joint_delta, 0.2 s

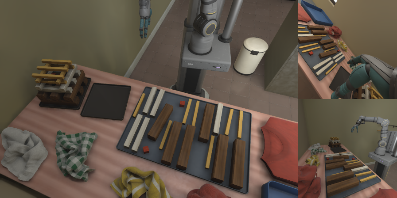R joints 53 0 -2 86 31 74 -59, 352 -267 330, 1 0 -100, 100 0 1, 81, tips 13 -10 103, 18 89 104, 3 90 105. Torso joints 536. Base. Camera 1060 -97 790, -59 -15 -80, -20 98 -3

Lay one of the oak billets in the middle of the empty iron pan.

R499503502498498499503500 B536496482
